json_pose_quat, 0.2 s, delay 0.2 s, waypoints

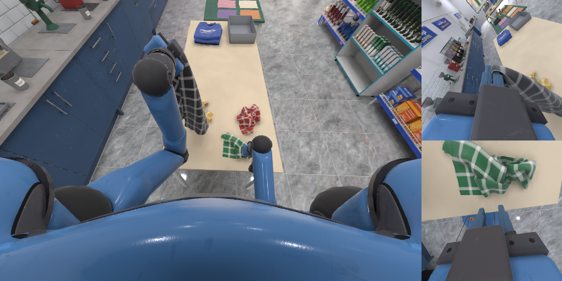R 383 -195 142, 21 0 -98, 0 -100 0, 30. L 568 122 594, 97 -1 -24, -20 -59 -79, 6. Base. Head 0 62. Camera 95 0 850, 47 0 -88, 0 -100 0
{"right": {"position": [0.383, -0.195, 0.142], "rotation": [0.001, -0.994, 0.002, -0.106], "gripper": 0.030}, "left": {"position": [0.568, 0.122, 0.594], "rotation": [0.278, -0.701, 0.361, -0.549], "gripper": 0.006}, "base": [0.000, 0.000, 0.000], "head": [0.002, 1.083]}

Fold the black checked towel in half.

{"right": {"position": [0.384, -0.195, 0.142], "rotation": [0.003, -0.994, 0.006, -0.105]}, "left": {"rotation": [0.277, -0.702, 0.361, -0.547], "gripper": 0.004}}
